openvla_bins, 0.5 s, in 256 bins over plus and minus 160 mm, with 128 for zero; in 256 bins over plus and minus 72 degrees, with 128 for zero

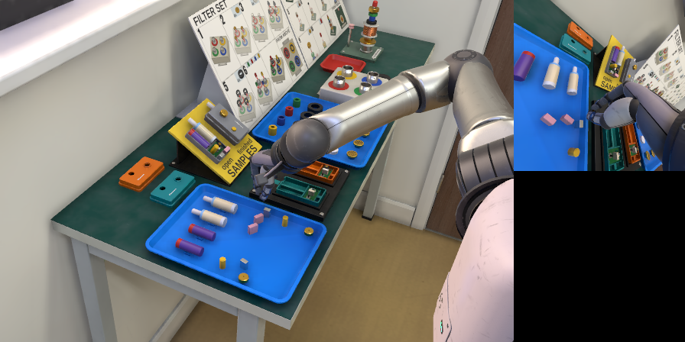R 8 40 1018, -7 79 61, -52 -55 65, 0, tips 13 30 105, 13 47 106, 6 36 57, -8 35 50. Base. Camera 697, 6 -80 -60

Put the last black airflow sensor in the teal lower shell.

178 115 151 131 101 107 1 128 128 128 128 128 128 128 128 128 128 128 128 128 128 128
